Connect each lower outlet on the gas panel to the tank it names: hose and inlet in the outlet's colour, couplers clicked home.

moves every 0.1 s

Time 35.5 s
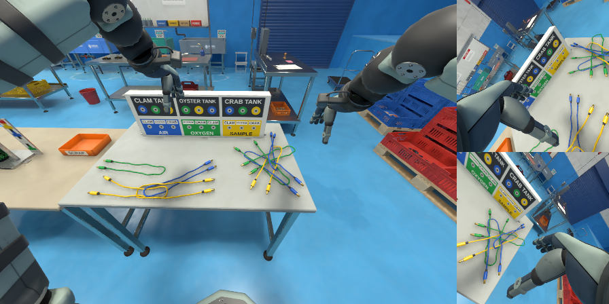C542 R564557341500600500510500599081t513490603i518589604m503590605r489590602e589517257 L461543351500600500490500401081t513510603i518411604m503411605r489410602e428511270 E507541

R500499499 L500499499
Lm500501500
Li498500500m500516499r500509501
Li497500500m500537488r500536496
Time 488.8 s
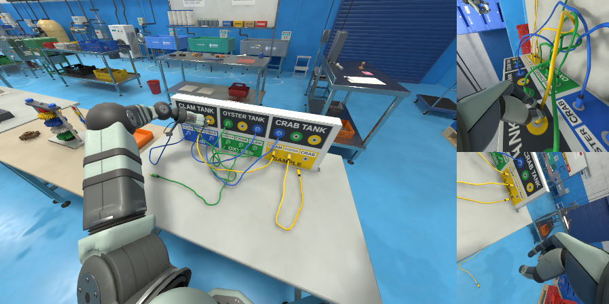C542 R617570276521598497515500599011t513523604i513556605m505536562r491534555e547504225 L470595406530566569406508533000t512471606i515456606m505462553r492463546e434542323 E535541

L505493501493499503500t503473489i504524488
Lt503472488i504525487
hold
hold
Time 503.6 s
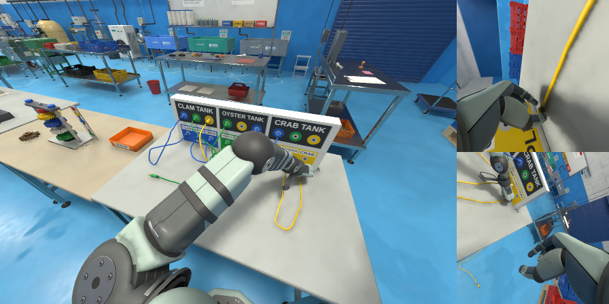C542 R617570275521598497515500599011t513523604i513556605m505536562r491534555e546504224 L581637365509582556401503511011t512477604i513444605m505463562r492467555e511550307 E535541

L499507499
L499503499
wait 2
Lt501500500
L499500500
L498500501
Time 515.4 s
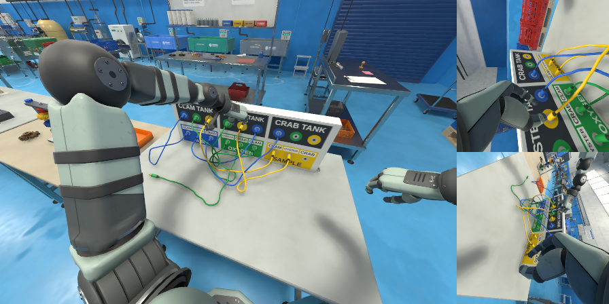C542 R591578303523593530422499562011t513523604i513556605m505536562r491534555e559509233 L509579383504584553400506499011t513477604i513444605m506464563r492466556e452514302 E535541

R480507520504476499500 L491487462487480502500
R481507520504477499500 L490489462487481500500
R483506518504478499500e523513511 L491490465487482499500e521484463
R482506519504477499500e527515509 L491490466488482499500e549486457
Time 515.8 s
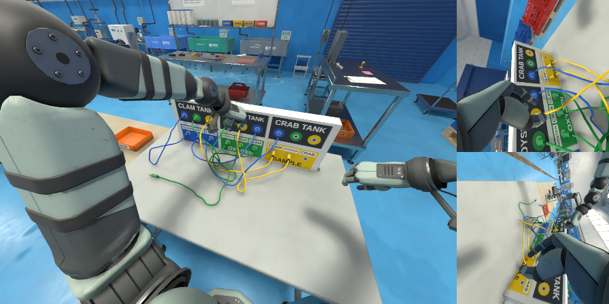C542 R582581312512590542405498532011t513523604i513556605m505536562r491534555e567514239 L505575368492593536404503471011t513477604i513444605m506464563r492466556e456505286 E535541

R482506520504476500500e529519512 L492488464488482498500e560492457
R482507521504476500500e529524515 L494489467489484497500e548499466
R480507522505475500500e530530516 L494492474491487498500e534503477
R478507523505475501500e531537519 L494495483494491498500e521503487
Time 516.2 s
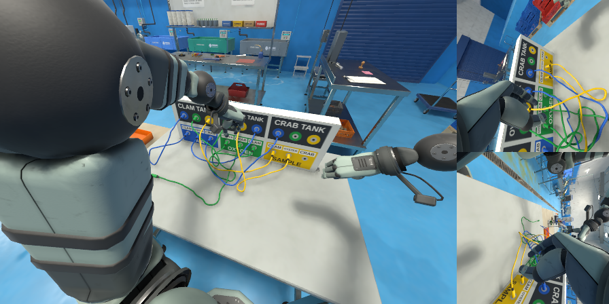C542 R573584323496587549400497496011t513523604i513556605m505536562r491534555e578523245 L502571355489597521413500451011t513477604i513444605m506464563r492466556e476503271 E535541

R478506523504475501500e528545524 L495497491496495499500e512502494
R480506522504476501500e524554526 L497498496498498499500e505501499
R481506521504477501500e517562529
R485504518504481501500
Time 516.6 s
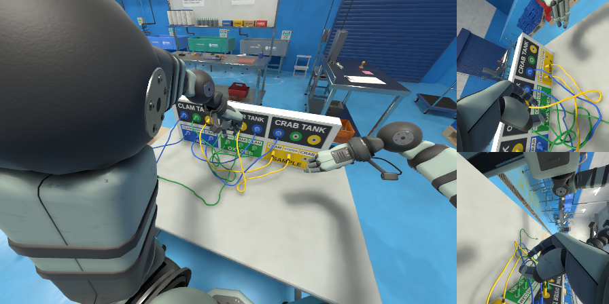C542 R564587332477585548407497462011t513523604i513556605m505536562r491534555e588545255 L501571353490598518414500448011t513477604i513444605m506464563r492466556e479504268 E535541

R488503514504485501500
R491501508502490501500
R494500503501494501500
R496500500501497501500
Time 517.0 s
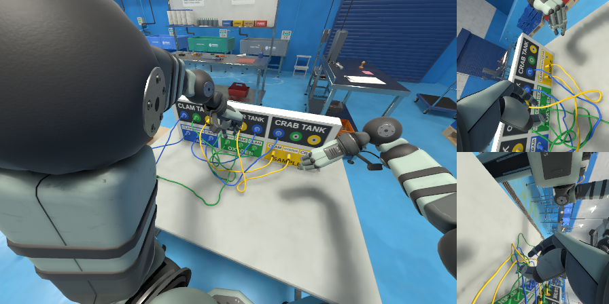C542 R561587335470583547413496450011t513523604i513556605m505536562r491534555e586557262 L501571353490598518414500448011t513477604i513444605m506464563r492466556e479504268 E535541

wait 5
L500499498
hold
hold
hold
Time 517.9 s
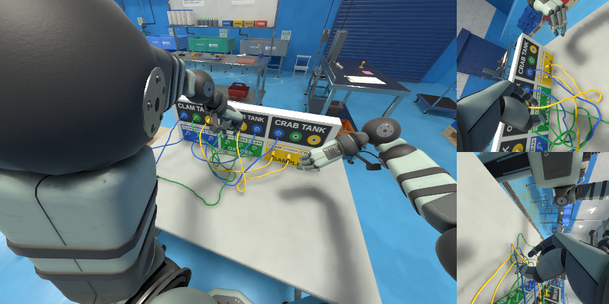C542 R561588335469583547413496450011t513523604i513556605m505536562r491534555e586558262 L501571353490598518414500448011t513477604i513444605m506464563r492466556e479504268 E535541

B500502504
B500505513
L499500499 B501510525
B501514536
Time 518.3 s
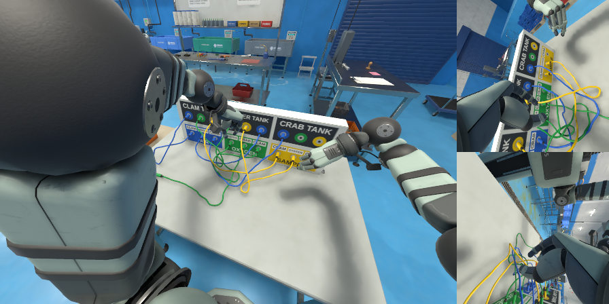C541 R561587336469583547413496450011t513523604i513556605m505536562r491534555e585558263 L501571353489598518414500448011t513477604i513444605m506464563r492466556e478504269 E535541

B500519547
B500522556
R497499498 B500526565
B500528572
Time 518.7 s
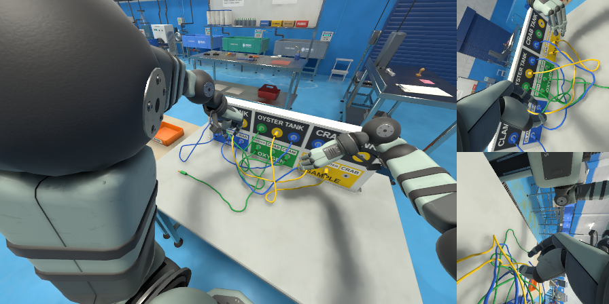C542 R561587335469583547414496450011t513523604i513556605m505536562r491534555e586558262 L501571353489598518414500448011t513477604i513444605m506464563r492466556e479504268 E535541

B500529575
B500530578
B500531579
B500531578
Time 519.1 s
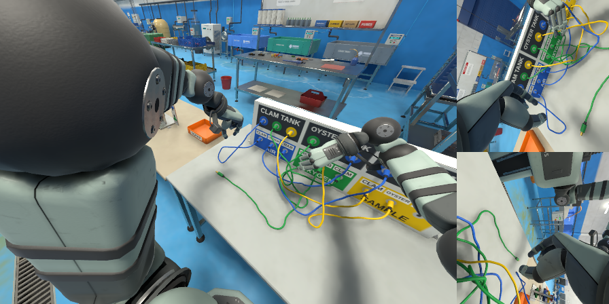C542 R561588335469583547414496450011t513523604i513556605m505536562r491534555e586557262 L501571353490598518414500448011t513477604i513444605m506464563r492466556e479504268 E535541

B500530575
B500528573
B500525565
B501523558
